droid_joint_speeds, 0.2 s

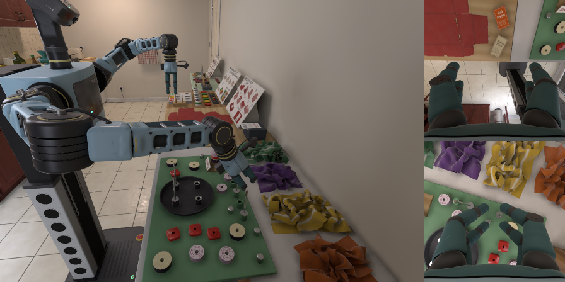R joints 100 56 -109 83 -88 51 -79, 635 -306 1031, 47 15 -87, 30 -95 -1, 18, tips 19 -17 131, 19 17 131, -19 17 131, -19 -17 131. L joints 143 68 -124 113 113 -98 131, 402 304 1170, 0 0 -100, 0 -100 0, 112, tips 19 66 131, 19 -66 131, -19 -66 131, -19 66 131. Torso joints 758. Base. Camera 455 -787 1444, 13 87 -48, 99 -14 2

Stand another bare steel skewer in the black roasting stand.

[-0.22, -0.11, 0.00, -0.24, 0.01, -0.20, -0.05, 0.84, 0.000, 0.000, 0.000, 0.000, 0.000, 0.000, 0.000, 0.000, 0.000, 0.000, 0.000, 0.000, 0.01, 0.01, 0.00, 0.01, 0.00, 0.00, 0.01, 0.00, 0.000, 0.000, 0.000, 0.000, 0.000, 0.000, 0.000, 0.000, 0.000, 0.000, 0.000, 0.000, 0.000, 0.000, 0.000, 0.00]
